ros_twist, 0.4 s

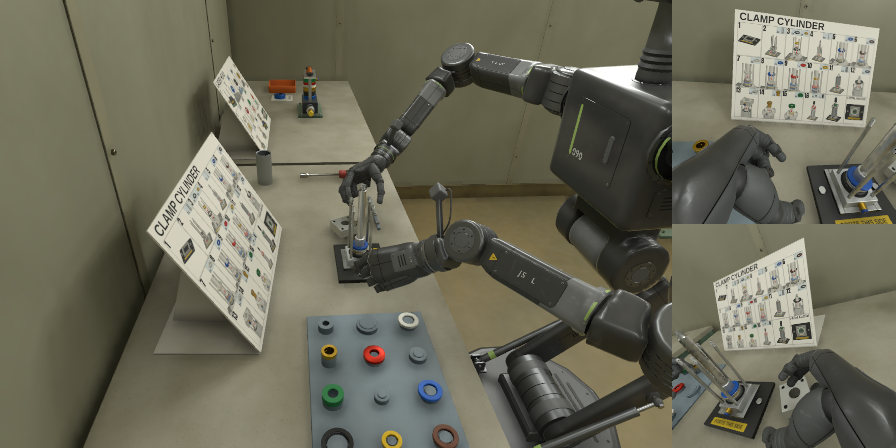R 511 -186 83, 0 85 -53, 100 0 0, 60, tips 15 9 124, 24 84 125, 6 84 125, -10 40 66, -22 39 59. L 532 100 85, 13 -66 -74, -98 -20 0, 35, tips 15 -13 125, 15 -81 126, 6 -44 74, -10 -40 66, -21 -39 59. Base. Camera 678 780 614, -8 -85 -53, -100 8 2

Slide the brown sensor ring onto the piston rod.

right_twist: {linear: {x: 0.000, y: 0.001, z: 0.000}, angular: {x: 0.00, y: 0.00, z: 0.00}}
right_gripper: {position: 0.060}
right_thumb: {thumb_x: 0.000, thumb_y: 0.000, thumb_z: 0.000}
right_index: {index_x: 0.000, index_y: 0.000, index_z: 0.000}
right_middle: {middle_x: 0.000, middle_y: 0.000, middle_z: 0.000}
right_ring: {ring_x: 0.000, ring_y: 0.000, ring_z: 0.000}
right_little: {little_x: 0.000, little_y: 0.000, little_z: 0.000}
left_twist: {linear: {x: -0.041, y: 0.224, z: -0.014}, angular: {x: 0.00, y: 0.00, z: 0.00}}
left_gripper: {position: 0.034}
left_thumb: {thumb_x: 0.000, thumb_y: 0.003, thumb_z: -0.003}
left_index: {index_x: -0.002, index_y: -0.006, index_z: -0.001}
left_middle: {middle_x: 0.000, middle_y: 0.000, middle_z: 0.000}
left_ring: {ring_x: 0.000, ring_y: 0.000, ring_z: 0.004}
left_little: {little_x: 0.000, little_y: -0.001, little_z: 0.004}
cmd_vel: {linear: {x: 0.000, y: 0.000}, angular: {z: 0.000}}
